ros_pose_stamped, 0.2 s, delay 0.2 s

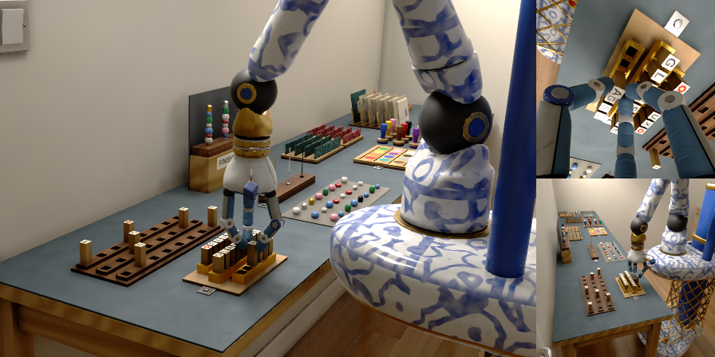R 347 142 64, 1 0 -100, 100 -1 1, 10, tips 0 -24 147, 7 4 146, -7 4 145. Base. Camera -155 1070 482, 43 -86 -28, -89 -46 4
pose: {position: {x: 0.3473, y: 0.1418, z: 0.0638}, orientation: {x: 0.712, y: 0.702, z: 0.005, w: 0.004}}
gripper: {position: 0.0104}
thumb: {thumb_x: 0.0000, thumb_y: -0.0237, thumb_z: 0.1468}
index: {index_x: 0.0067, index_y: 0.0037, index_z: 0.1461}
middle: {middle_x: -0.0071, middle_y: 0.0042, middle_z: 0.1454}
base: {forward: 0.0000, left: 0.0000, turn_left: 0.000}

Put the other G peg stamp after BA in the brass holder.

pose: {position: {x: 0.3465, y: 0.1419, z: 0.0551}, orientation: {x: 0.712, y: 0.702, z: 0.010, w: 0.009}}
gripper: {position: 0.0000}
thumb: {thumb_x: 0.0000, thumb_y: -0.0217, thumb_z: 0.1461}
index: {index_x: 0.0048, index_y: 0.0024, index_z: 0.1451}
middle: {middle_x: -0.0064, middle_y: 0.0038, middle_z: 0.1450}
base: {forward: -0.0001, left: 0.0000, turn_left: 0.000}
